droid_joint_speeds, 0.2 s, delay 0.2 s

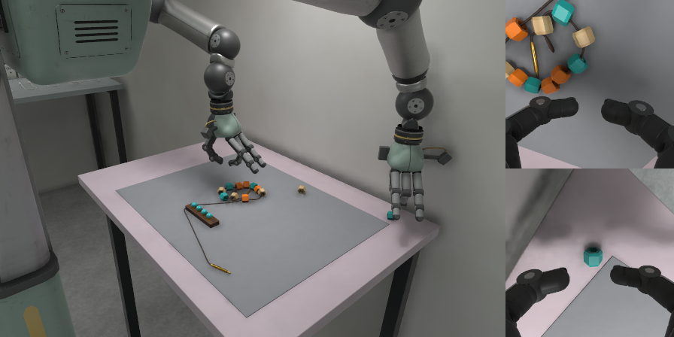R joints 83 24 -124 49 -62 17 -99, 627 -328 46, -7 -6 -100, -76 -64 9, 33, tips 0 -26 129, 23 102 129, 0 25 130, -23 99 132. L joints 74 24 -105 107 -70 -21 101, 409 57 67, 2 -6 -100, -34 94 -7, 18, tips 0 19 129, 23 -103 129, 0 -17 131, -23 -101 131. Torso joints 890. Base. Camera -137 -668 487, 60 67 -43, 75 -66 2

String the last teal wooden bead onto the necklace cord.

[0.00, 0.00, 0.00, 0.01, 0.00, -0.01, 0.00, 0.73, 0.000, 0.000, 0.000, 0.000, 0.000, 0.000, 0.000, 0.000, 0.000, 0.000, 0.000, 0.000, -0.10, -0.35, 0.02, -0.35, 0.00, -0.04, 0.09, 0.86, 0.000, 0.000, 0.000, 0.000, 0.000, 0.000, 0.000, 0.000, 0.000, 0.000, 0.000, 0.000, 0.000, 0.000, 0.000, 0.00]
